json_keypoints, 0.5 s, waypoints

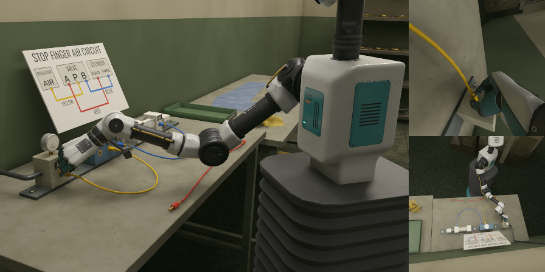R 698 -375 60, 51 -46 -73, 65 76 -2, 2, tips 17 35 123, 16 59 125, 6 45 63, -11 43 56, -22 42 51. Base. Camera 603 803 557, -27 -91 -31, -96 28 3
{"arm": {"points": [636.9, -320.2, 147.4, 691.1, -383.5, 60.3, 705.2, -367.1, 59.9], "thumb": [16.8, 35.3, 123.5], "index": [15.8, 59.3, 125.1], "middle": [6.4, 44.7, 62.9], "ring": [-10.6, 42.6, 56.3], "little": [-22.0, 41.6, 51.2]}, "base": [0.0, 0.0, 0.000]}

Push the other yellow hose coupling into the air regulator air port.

{"arm": {"points": [645.8, -326.8, 147.4, 699.1, -391.8, 61.3, 712.6, -377.0, 60.8], "thumb": [20.6, 71.3, 104.4], "index": [23.7, 22.2, 103.0], "middle": [6.3, 44.8, 63.1], "ring": [-10.8, 42.7, 56.0], "little": [-21.3, 40.8, 51.8]}}
